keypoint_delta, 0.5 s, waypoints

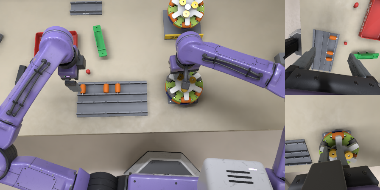R 140 867 338, 0 100 0, 99 0 12, 24. L -219 788 307, 0 100 0, -3 0 100, 94. Base. Camera 963, 0 96 29, 100 0 0

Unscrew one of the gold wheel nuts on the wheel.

R492499492534501468466501535 L500500500 B500500500
